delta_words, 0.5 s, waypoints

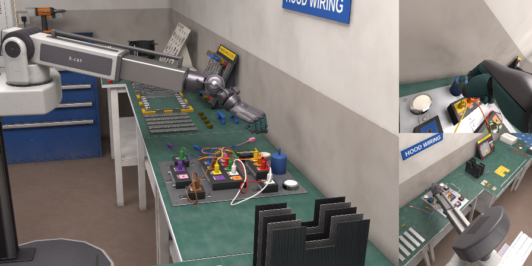R 207 564 1599, 31 95 1, 76 -24 -60, 0, tips 36 61 105, 19 32 81, 6 29 74, -8 27 70, -19 29 64. Base. Camera 678, 0 33 95, 100 0 0

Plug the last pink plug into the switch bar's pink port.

R right 0 open 65t480429517i496572538m501507513r499504507l500503506 B500500500
